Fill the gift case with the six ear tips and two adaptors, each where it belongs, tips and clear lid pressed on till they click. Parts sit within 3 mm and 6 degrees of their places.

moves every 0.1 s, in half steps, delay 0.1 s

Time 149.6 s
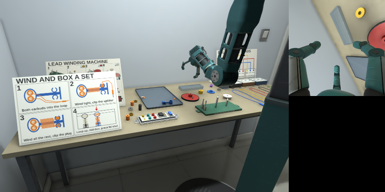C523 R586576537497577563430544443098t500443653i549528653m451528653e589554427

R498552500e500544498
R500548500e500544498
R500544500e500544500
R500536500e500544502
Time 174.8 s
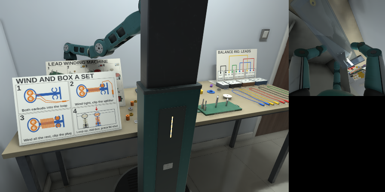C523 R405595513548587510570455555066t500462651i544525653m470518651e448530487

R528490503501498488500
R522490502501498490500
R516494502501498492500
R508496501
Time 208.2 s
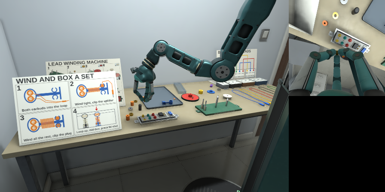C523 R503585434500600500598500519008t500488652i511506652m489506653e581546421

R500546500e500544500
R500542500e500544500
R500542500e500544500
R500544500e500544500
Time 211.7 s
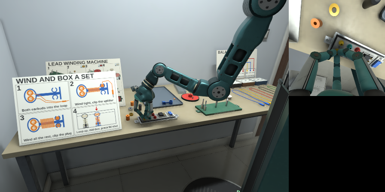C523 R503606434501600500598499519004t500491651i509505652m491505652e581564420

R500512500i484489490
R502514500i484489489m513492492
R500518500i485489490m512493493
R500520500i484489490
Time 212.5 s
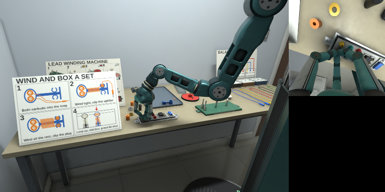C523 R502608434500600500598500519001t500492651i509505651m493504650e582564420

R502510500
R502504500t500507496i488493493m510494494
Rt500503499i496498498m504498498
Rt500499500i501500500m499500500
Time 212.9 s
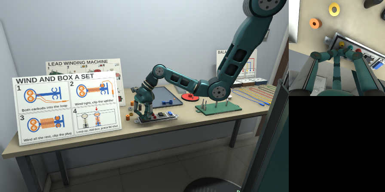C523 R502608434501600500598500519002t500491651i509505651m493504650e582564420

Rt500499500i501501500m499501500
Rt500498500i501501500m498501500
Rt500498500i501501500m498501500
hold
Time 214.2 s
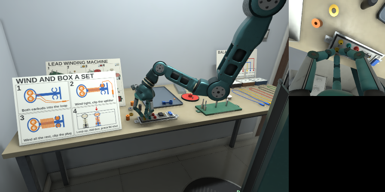C523 R503605434501600500598499519013t500485652i513508652m488507652e581564421

Rm504498500
Rt500505500i495497500m505497500
Rt500505500i495497500m504497500
Rt500505500i495497500m504497500
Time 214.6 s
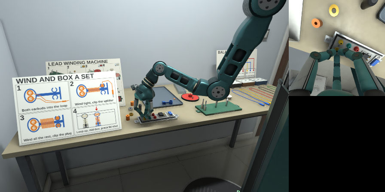C523 R503605434501600500598499519003t500490652i509505653m492505653e581564421

Rt500505500i495497500m504497500
R500504500t500503499i496497498m504498498
R500510500t500505497i493496496m507496496
R500514500t500506497i493496496m507496496
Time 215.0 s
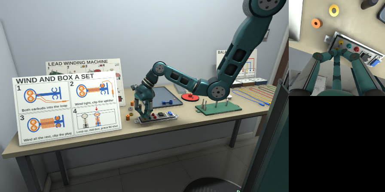C523 R503605434501600500598499519000t500492653i507504654m493504653e581564421

R500512500
Rt500507497i491495495m509495495
Rt500507497i490494495
Rm509495495
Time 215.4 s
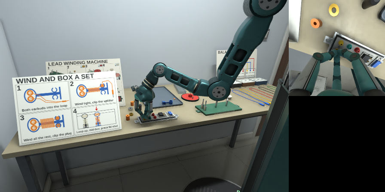C523 R503606434500600500598500519000t500494653i507504654m494503653e582564420

hold
R500506500
R500500500
R500492500
R500480500i489494494m509495495
R500464500500502502500
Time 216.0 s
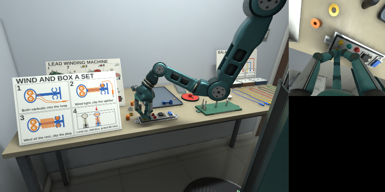C523 R503605434501600500598499519000t500493653i507504654m494503653e581564421

R500438500501506506500t500494500i502501498m497502499
R502412502503510512500t500475502i524514501m475514502
R509396509502514518500t500457500i536521500m464521500
R518394520504520522500t500457499i539522500m461523500
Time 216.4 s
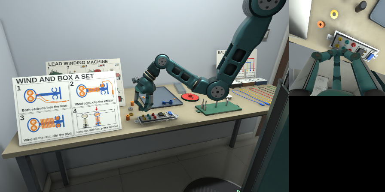C523 R503593435496600501599504515008t500486653i510506653m490506653e580564421

R532402537505524527500i527515498
R545416555505524527500t500488498
R557440572508526525500
R564462585510528525500
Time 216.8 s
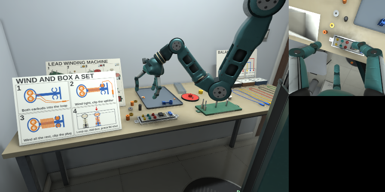C523 R510571444475597507597525498096t500443652i548528653m452528653e587565421

R567482591512530523500
R567494591512532519500
R567500591511534513500
R569502591511534509500
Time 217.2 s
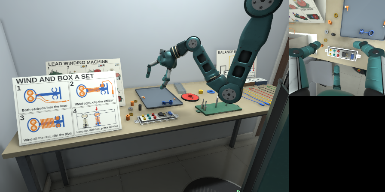C523 R524567463463591521589541480098t500443652i550529653m451528653e600567417

R567502593510534505500
R567504593506534503500
R567502595508536501500
R567504593514536499500
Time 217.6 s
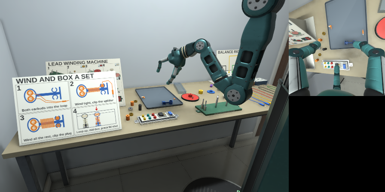C523 R538567482466588534580546461098t500443652i550529653m451528653e602567416

R565506593520536500500
R565512591522534500500
R565520589522532504500
R565530589520530506500
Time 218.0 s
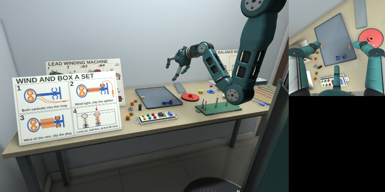C523 R550568500475583550570551450098t500443652i550529653m451528653e603567414

R562544587519526510500
R558556582517524512500
R555570576513522511500
R550576567511518511500
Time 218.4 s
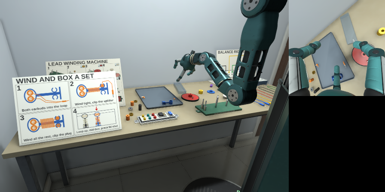C523 R565577520481573565554564445098t500443652i550529653m451529653e603567412

R541572552507512509500
R530560539505510507500
R518538524504506504500
R509522511
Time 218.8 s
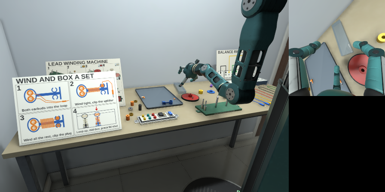C523 R573591530482569570545569444098t500443652i550529653m451529653e603567415

R504508504
hold
R500500500
hold
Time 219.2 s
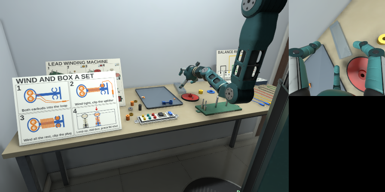C523 R574592531482569571544570444098t500443652i550529653m451529653e603567415

hold
R495502512492500499500
R492504523484500496500
R490506535477500494500
R490508539471500493500
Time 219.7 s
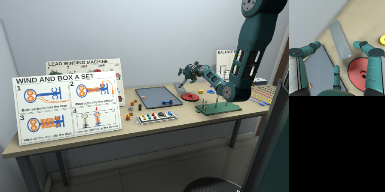C523 R572593535483576563546563437098t500443652i550529653m451529653e601567423

R492506539467502493500
R492506537465502490500
R493506533465500490500
R493506533465500490500
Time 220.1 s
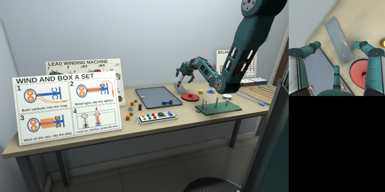C523 R571595542489590543549543424098t500443652i550529653m451529653e598563440

R493508531465500490500
R491510533467500491500
R491514531467500491500
R491520531467500491500
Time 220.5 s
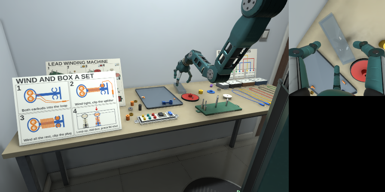C523 R570598548494597522550522416098t500443652i550529653m451529653e595557454

R493532529469500493500
R493544525473500493500
R497550514484500496500
R498546504
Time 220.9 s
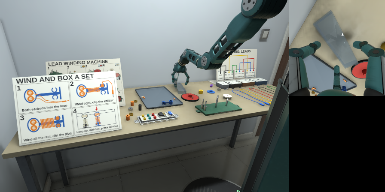C523 R568605553500600500551500414098t500443652i550529653m451529653e591544472

R500534498500500500500
R500516500
R500506500
hold
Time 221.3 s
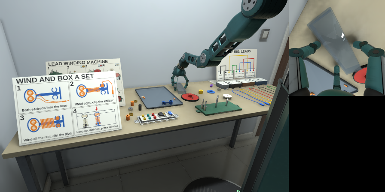C523 R568611553500600500551500414098t500443652i550529653m451529653e590541475

hold
Rt500504500i498499500m502499500
Rt500509500i493496500m507496500
Rt500512500i490494500m510494500
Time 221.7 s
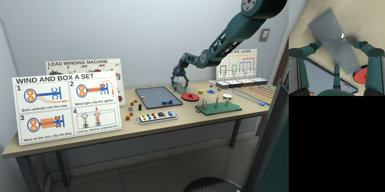C523 R568611553500600500551500414093t500447652i548528653m452528653e591541475

Rt500501500i499499500m501499500
Rt500506500i492495499m508495499
Rt500514498i482489496m518490496
Rt500525494i471483491m529483491
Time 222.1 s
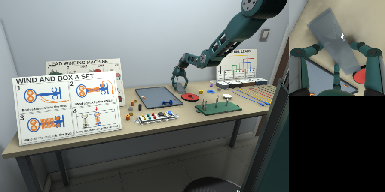C523 R568611553500600500551500414079t500453652i542524652m459524653e591541474

Rt500522494i471483491m526485491
Rt500516495i472484491m520488493
Rt500511497i469482492
Ri468481491
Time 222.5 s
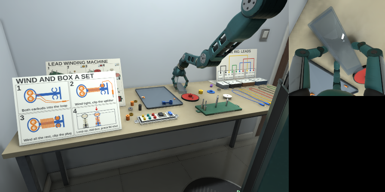C523 R568611553500600500551500414062t500466650i545526652m472516649e591541474

hold
hold
R500486500t500508498i469482492m512493496
R500468500
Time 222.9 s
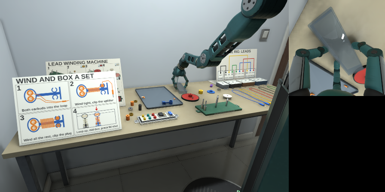C523 R568610553500600500551500414061t500467650i545526652m473515649e591542474

R500440500504494500500t500507498i469482492m511494496
R500414498508488501500
R499396494514482503500
R495392485516476504500
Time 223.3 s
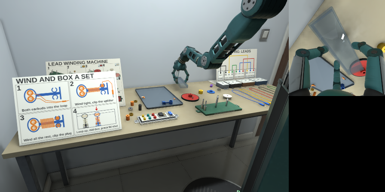C523 R568594553498600506557506418061t500467650i545526652m473515649e592545471

R489394469520472502500
R483404452522470502500
R473424431522468502500
R468444418520468502500
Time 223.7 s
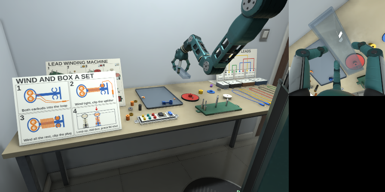C523 R566576546495598519571517432061t500467650i545526652m473515649e593550465

R463466410520466502500
R463482406518466502500
R461494404516466500500
R461498404514464499500
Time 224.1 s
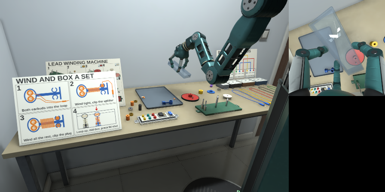C523 R558569528488594532584527454061t500467650i545526652m473515649e593558452

R459502403512462499500
R459502403508462497500
R459502403503460494500
R461500406499460494500
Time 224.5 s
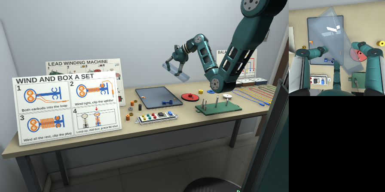C523 R548569505480592535595527484061t500467650i545526652m473515649e595564435

R461500406497462494500
R461500406495462491500
R461500410493462489500
R461500410491462487500
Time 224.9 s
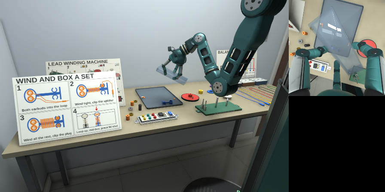C523 R540569485477594527597521510061t500467650i545526652m473515649e594565431

R461500410489464487500
R461500410489464487500
R459502405489464489500
R458504401489464489500
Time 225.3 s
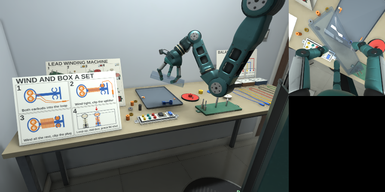C523 R533569468481597517594514531061t500467650i545526652m473515649e590565430

R458516401489464487500
R459534405491464485500
R462558416492466483500
R469578433492470483500
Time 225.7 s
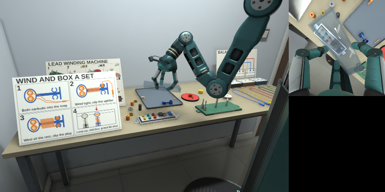C523 R524576446489599505583506556061t500467650i545526652m473515649e585565426

R480596456492474483500
R488602477493476485500
R495592491497482492500
R498572498498488496500
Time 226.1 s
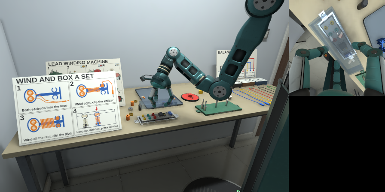C523 R521594439500600500573500568061t500467650i545526652m473515649e586565423

R502546500
R502522500
R500508500
hold
